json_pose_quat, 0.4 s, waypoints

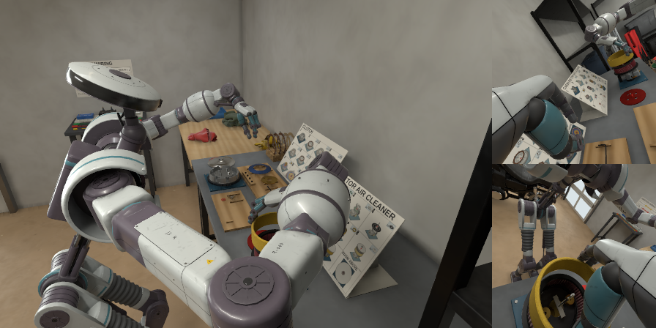R 501 -265 204, -4 1 -100, -60 80 4, 119, tips 22 -31 142, 31 143 146, 6 142 147. L 652 327 289, 13 -36 -92, -30 87 -38, 12, tips 22 -35 153, 23 -81 155, 9 -54 92. Base. Camera 166 -925 774, 31 85 -43, 94 -35 -1
{"right": {"position": [0.501, -0.265, 0.204], "rotation": [0.020, 0.319, -0.948, -0.012], "gripper": 0.119, "thumb": [0.022, -0.031, 0.142], "index": [0.031, 0.143, 0.146], "middle": [0.006, 0.142, 0.147]}, "left": {"position": [0.652, 0.327, 0.289], "rotation": [0.033, -0.162, 0.967, -0.192], "gripper": 0.012, "thumb": [0.022, -0.035, 0.153], "index": [0.023, -0.081, 0.155], "middle": [0.009, -0.054, 0.092]}, "base": [0.000, 0.000, 0.000]}

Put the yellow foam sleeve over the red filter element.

{"right": {"position": [0.500, -0.264, 0.191], "rotation": [0.028, 0.318, -0.947, -0.013], "thumb": [0.020, -0.029, 0.142], "index": [0.030, 0.137, 0.148], "middle": [0.006, 0.138, 0.148]}, "left": {"gripper": 0.013}}
